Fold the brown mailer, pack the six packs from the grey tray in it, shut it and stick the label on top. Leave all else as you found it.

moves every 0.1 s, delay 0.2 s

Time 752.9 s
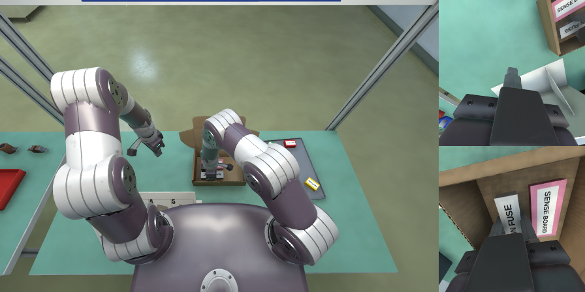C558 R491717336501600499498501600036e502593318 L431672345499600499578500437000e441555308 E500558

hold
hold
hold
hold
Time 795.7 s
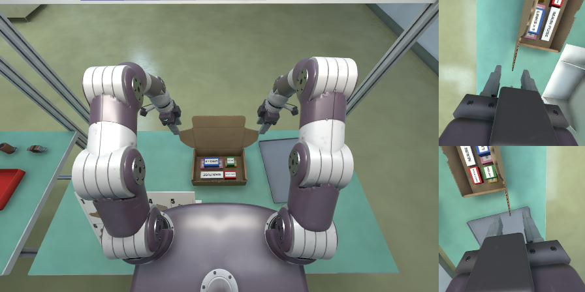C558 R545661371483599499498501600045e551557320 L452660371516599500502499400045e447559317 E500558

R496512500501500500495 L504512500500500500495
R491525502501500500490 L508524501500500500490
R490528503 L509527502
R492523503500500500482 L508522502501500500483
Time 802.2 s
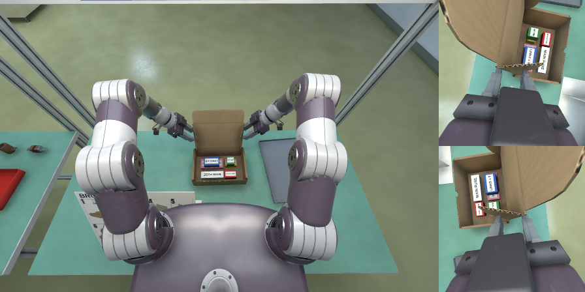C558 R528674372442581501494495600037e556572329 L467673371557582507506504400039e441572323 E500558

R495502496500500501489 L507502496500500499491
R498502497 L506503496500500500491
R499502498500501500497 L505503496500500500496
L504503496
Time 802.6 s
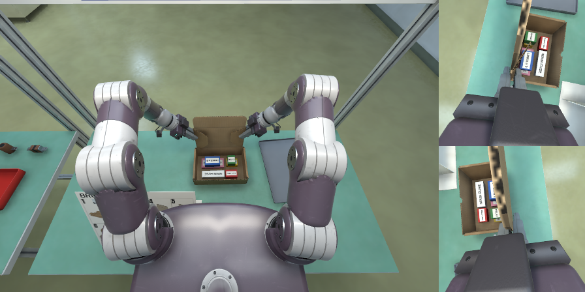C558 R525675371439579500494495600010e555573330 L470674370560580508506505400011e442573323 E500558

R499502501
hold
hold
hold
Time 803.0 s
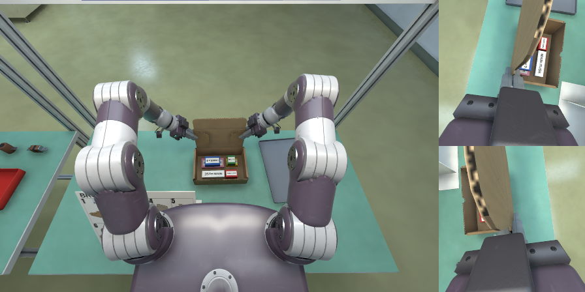C558 R525675370439579499493496600008e555573330 L470674369561579508506505400006e442572323 E500558

R500502501
L504503497
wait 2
R502501502501502500516
R506500502501503499532
R511498501501503498500
R516494500501502497510 L504502498
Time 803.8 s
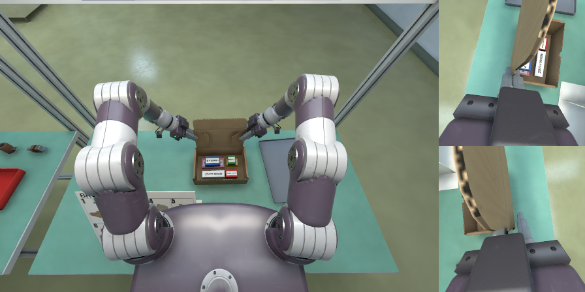C558 R525675370439579500494496600038e556573330 L471674369561579508506505400006e442572323 E500558

R523488499501501496500
R529483499501501495500
R533479500500501492500
R533475503500501490486
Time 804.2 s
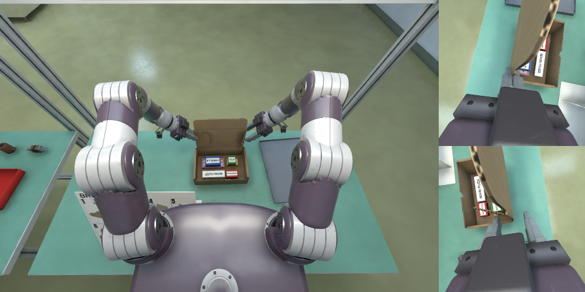C558 R531672370443582502496495600050e558569327 L471674368561579507506505400006e442572322 E500558

R520472505502501488500
R504470508504502487480
R491468513506504486500
R482469516506504486490
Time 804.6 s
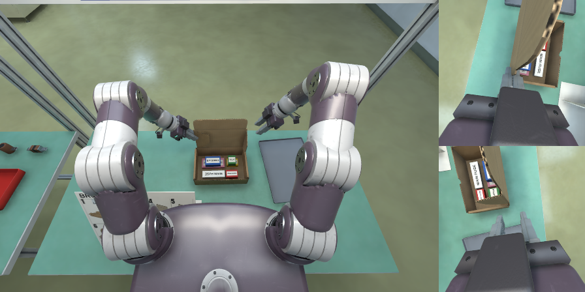C558 R542662371454589505497493600036e559560321 L471674368561579507506505400006e442572322 E500558

R476476515505503486500
R470484512504502487500
R457491505503501488500
R445495497501500489500
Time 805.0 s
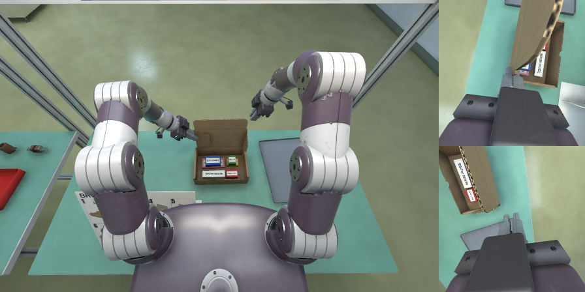C558 R534649378477596515500485599009e549551315 L471674368561579507506505400006e442572322 E500558

R438496493500500490500
R439497490500501492491
R444497488501501493500
R454497488501500495508
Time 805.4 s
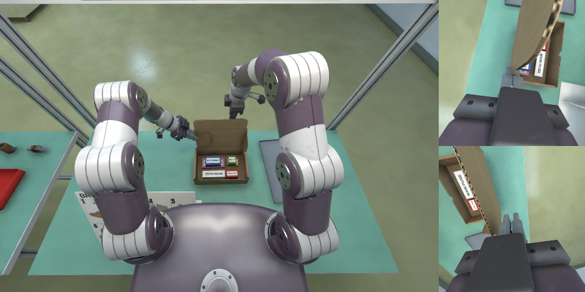C558 R510647377494598516498483599008e533551313 L471674368561579507506505400006e443572322 E500558

R473496488500500498500
R491497487499500500512
R501498487
R503500488499500501517
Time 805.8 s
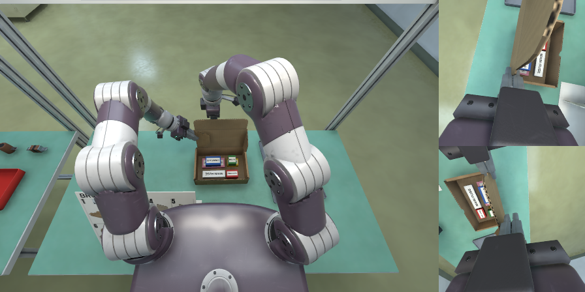C558 R494646373501598517497483598006e520553311 L472674368561579507506505400006e443572322 E500558

R503503489497500500500
R502507490495500500514
R501513491494500500500 L500500503500499501497
R502518491494500500508
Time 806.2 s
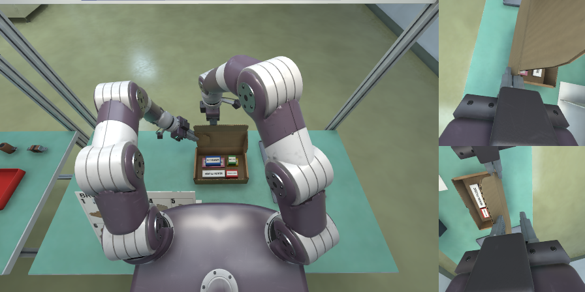C558 R493647369500599515497485599047e520551309 L471674368561579507505505400008e442572323 E500558

R502523491494500499500
R502525493496500499500 L500499501500499500522
R502524496497500500500 L501499501499499501500
R502521497498500500496 L501498502499500502523
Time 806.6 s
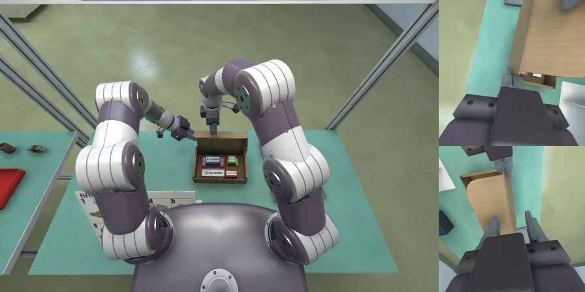C558 R493653365501600506497494600056e519554312 L472674369560579507504506400007e443573323 E500558

R502516498 L497495502499501502500
R502513498 L491492501500501503507
R502508499500500500500 L481487499500500505500
R502504499 L472481497500500507500
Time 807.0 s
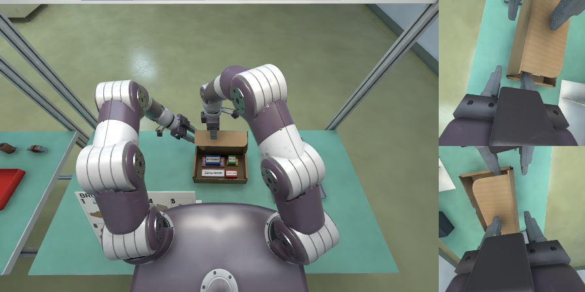C558 R493660364501600503497497600052e518558314 L470673369558581506503505400051e443572323 E500558

L469477499500500509500
L472477501499500510500
L483485501499500507500
hold
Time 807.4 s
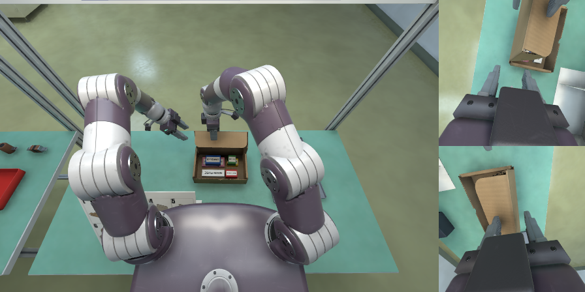C558 R493661364501600503497497600052e518559315 L458665369549587506503505400050e440565319 E500558

L501499499
hold
hold
hold
hold
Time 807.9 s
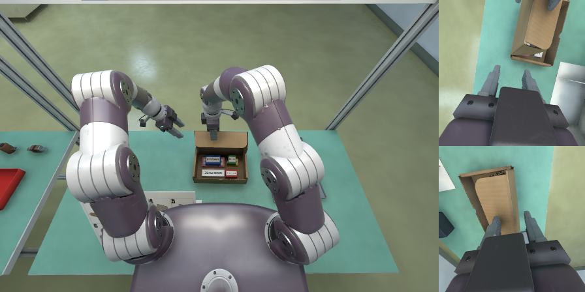C558 R493661364501600503497497600052e518559315 L456663370546589506503505400050e440563317 E500558

L502499498
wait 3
R502505495500501500503 L501511506501499498484
R502509490500503500500 L500524513502499496468
R501512486500503500496 L499532518503499496500
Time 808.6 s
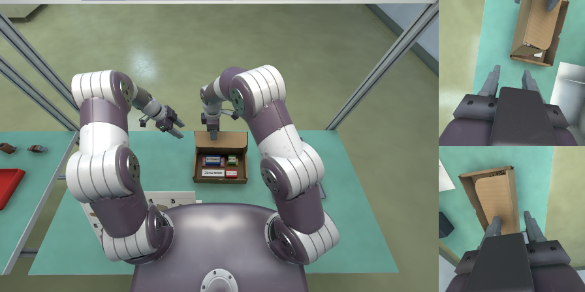C558 R493661364501600503497497600052e518559315 L456663369546589506503505400050e440562317 E500558

R500515482500502500500 L499536520503499495482
R500518478 L501537518504498494500
R500522478499500501507 L505536515504498494500
R500523482 L513535510500500497500
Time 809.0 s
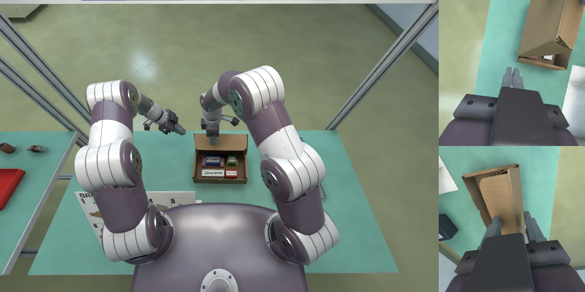C558 R493664360501600502501498600052e516558314 L455673375550586508504507400004e436576325 E500558

R501523485499500500506 L522534505496503499500
R502522488499500500500 L532532501494504500500
R502521490499500500506 L537529498494505500500
R502522493 L535524495495504501500
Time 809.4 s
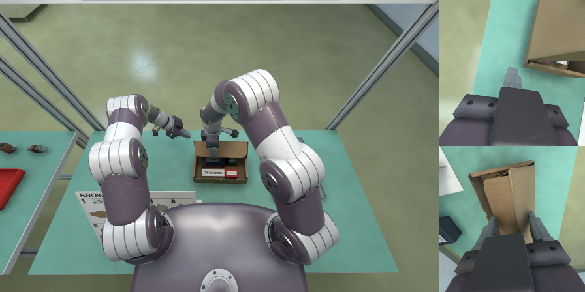C558 R493674350501600500501500600067e514561314 L461691381556582507503506400000e438592331 E500558

R501520494500500500503 L527517494496503501500
R501515497 L518509492497502500500
R501509499 L512503491
R501506499 L508501491
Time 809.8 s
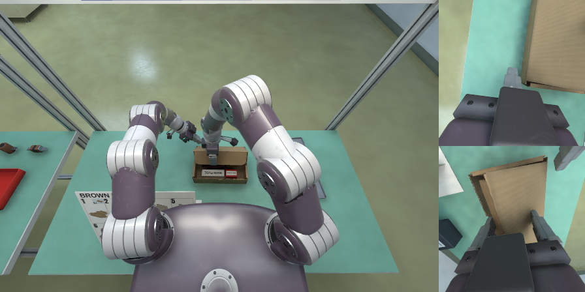C558 R493681347501600499501501600078e512565315 L473701380556583497498498400000e446603335 E500558

L506501494499500500500
L503500497
hold
hold
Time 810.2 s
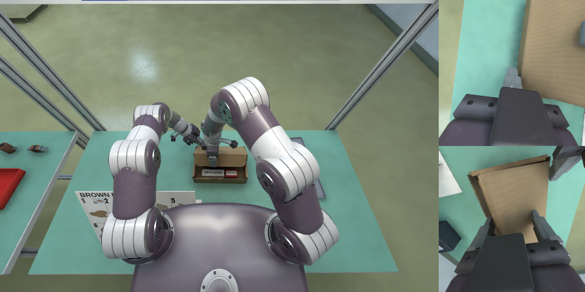C558 R493683347501600501501499600080e511566316 L478703377556583494496495400000e448603335 E500558

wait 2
L500500500
L500500501
L500500501
hold
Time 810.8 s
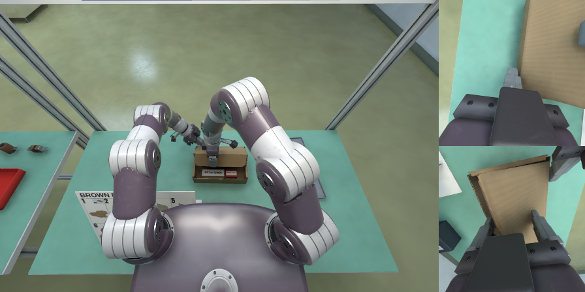C558 R493683346501600501501499600081e511566316 L478703377556583494496495400000e448603335 E500558

hold
R501509501499500500514
R501515501499500500511
R501517501
R501513500501500500500
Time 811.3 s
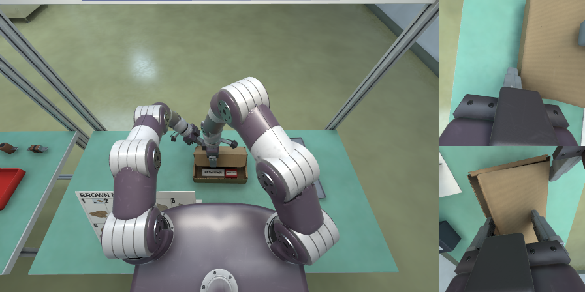C558 R493684347501600501501499600081e511567316 L478703377556583494496495400000e448603335 E500558

R502513498504500499500
R502513496506500499500
R501512496504499500500
R501510496
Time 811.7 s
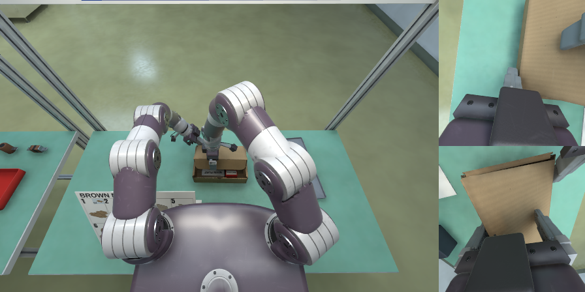C558 R493689347501600503502497600094e509570317 L478703377556583494496495400000e448603335 E500558

R501508496498500500500
R501507495497500500500
hold
hold
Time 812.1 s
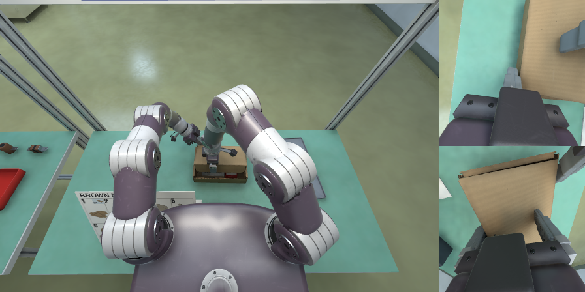C558 R493692345501600510501490599093e508571316 L478703377556583494496495400000e448603335 E500558

hold
R501504489495500500500
R501505481493500500500
R501506478493499500500
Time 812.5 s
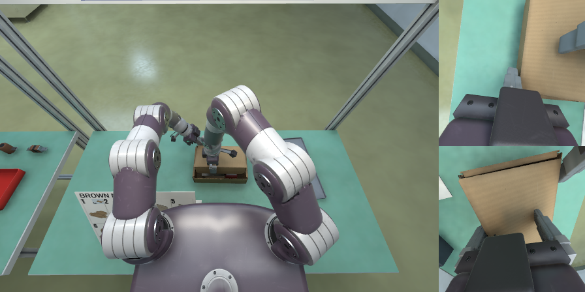C558 R493693344501600509501491600093e508572316 L478703376556583494496495400000e448603334 E500558

R502510479493499499500
R501510485
R501511490497500500500
R501511494
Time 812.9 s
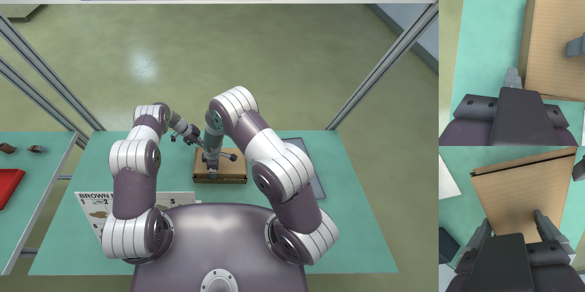C558 R493695337501600503501497600092e506572315 L478703376556583494496495400000e448603334 E500558

R502510495
R501506497
hold
hold
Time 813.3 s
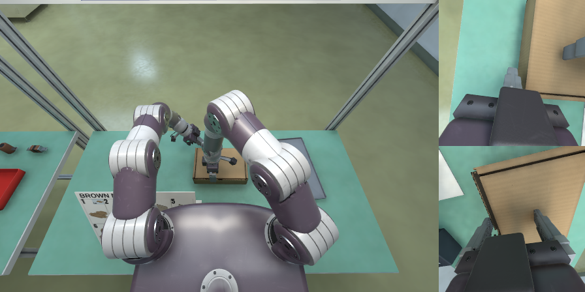C558 R493699335500600501501499600092e505575316 L478703376556583494496495400000e448603334 E500558

R502493497 L490495506501500500500
R502481498 L479490511
R500475500 L471484510502499501500
R503476499500500500491 L467478507504497502500
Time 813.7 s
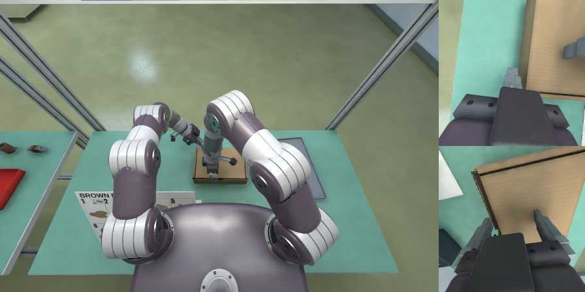C558 R493698335501600501501499600092e505575316 L476703377556583494496496400000e447603334 E500558

R511481500506500499500 L463466504508495504500
R517485500511500499491 L461458500511494506500
R518489499513499500500 L471462494507495508500
R519492498514499501500 L482470490502496508500
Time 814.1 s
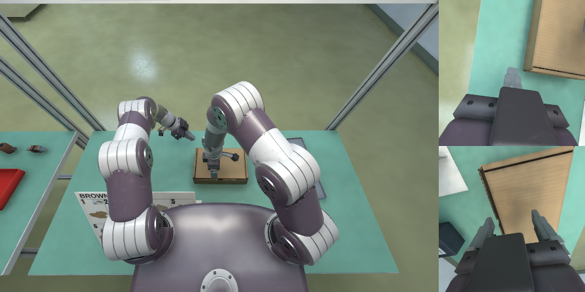C558 R495689335501600504501496600083e509566311 L462693381554584503501503400000e439593331 E500558

R520494498514500501500 L488474489500497508500
R521494498514500500491 L490474487499498508500
R521494498514499499500 L491473483497498509500
R521495498515499499500e523510467 L493473479496498510500
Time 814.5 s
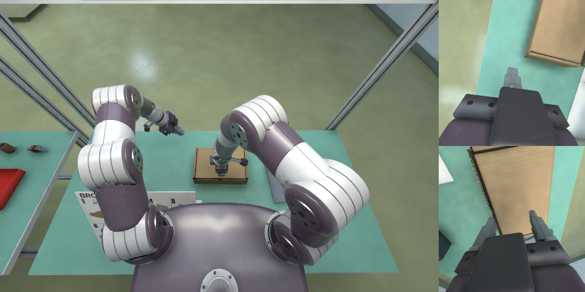C558 R503685336500597524500476597073e519565298 L451679378543589512507510401000e437576325 E500558

R522495498515500499491e515505478 L494472477496498510500
R521495498515500499500e509502486 L494465470495497513500
R519495498514499500500e502497498 L494458461494497515500e510478483
R512496498510499501500 L496456457494497516500
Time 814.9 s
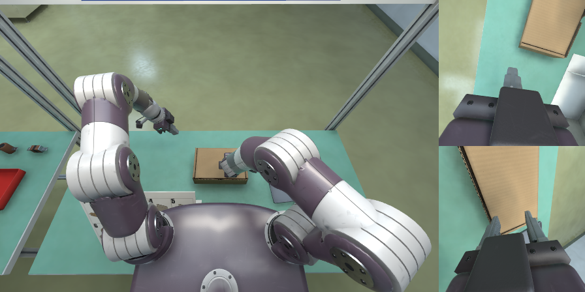C558 R511683336500591542499458591055e530570284 L447668372532594510509508401000e440562317 E500558

R504498498e500501500 L497458458495496516500e517461461
L498464464495497513500
L498472473495498510500
L498484484496499506500
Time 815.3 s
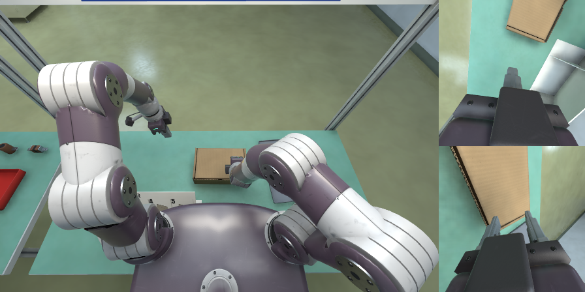C558 R517682336499582557498443582055e531570282 L445651356511599505514504401000e447545300 E500558

L499494494
hold
hold
hold
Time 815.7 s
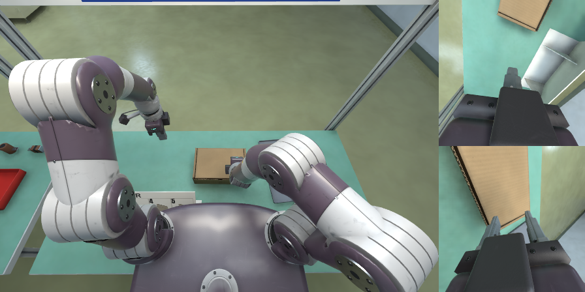C558 R517682336500582557498443582055e531570283 L444642347499600500516500401000e449540293 E500558

hold
L501499498
R501499498 L502499497
hold
hold
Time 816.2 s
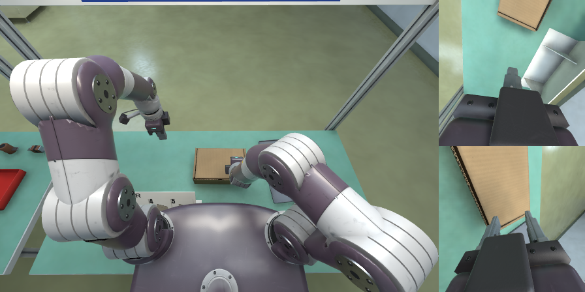C558 R517682336500582557498443582055e531570283 L444642347499600500516500401000e449540293 E500558

hold
B498500500
B492500500
B483500500
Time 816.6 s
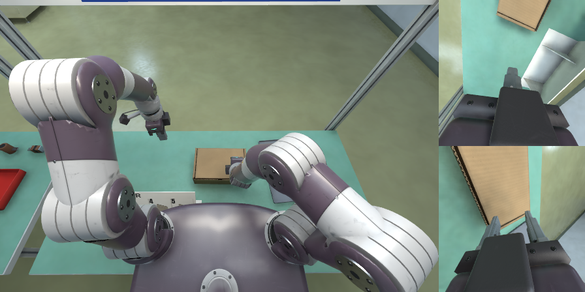C558 R517682335500582557498443582055e531570282 L444642346499600499516500401000e449540293 E500558

B472500500
R500498495 B463500499
B455500499
B449500500
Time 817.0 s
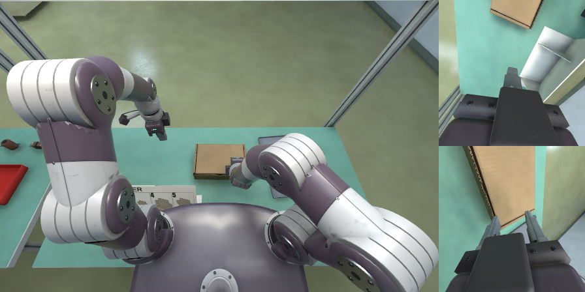C558 R517682334500582557498443582055e531569280 L444642345499600499516499401000e450540289 E500558

B443500500
B438500500
B433500499
B432500499
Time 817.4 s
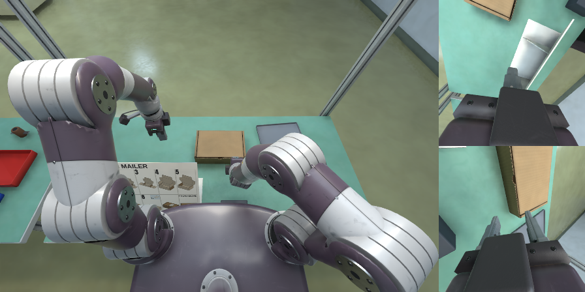C558 R517682335500582557498443582055e530569285 L444642346499600499516499401000e449540295 E500558

B433500500
B433500500
B436500499
B441500499
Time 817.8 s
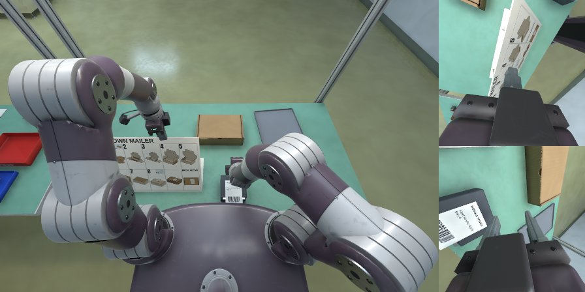C558 R517682336500582557498443582055e530570283 L444641346499600500516500401000e449540293 E500558

B446500500
B452500500
B460500500
B468500500
